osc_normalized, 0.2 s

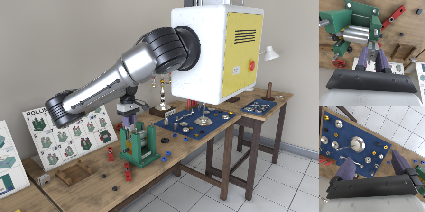R 327 -422 320, -31 -21 -93, -57 82 0, 94. L 390 88 209, 0 0 -100, 0 100 0, 24. Base. Camera -376 710 625, 64 -70 -32, -74 -67 -2

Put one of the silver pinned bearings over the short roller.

[0.000, 0.000, 0.000, 0.000, 0.000, 0.000, -1.00, 0.000, 0.000, -0.064, 0.000, 0.000, 0.000, 0.99, 0.000, 0.000, 0.000]
